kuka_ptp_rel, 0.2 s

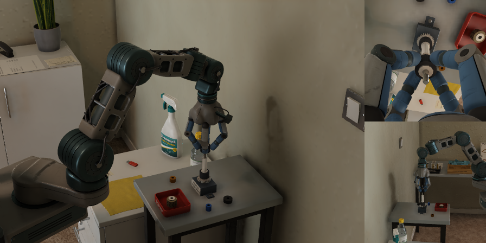R joints 66 -61 27 87 0 65 -134, 553 -187 172, 0 0 -100, -63 78 0, 27, tips 0 -22 157, 23 0 157, 0 24 157, -22 0 157. Torso joints 553. Base. Camera -509 -1151 1028, 62 63 -47, 71 -70 1

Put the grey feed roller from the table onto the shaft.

PTP_REL {A1 0.10, A2 -0.10, A3 0.40, A4 0.42, A5 -0.02, A6 -0.82, A7 0.02}
GRIP(12.0)
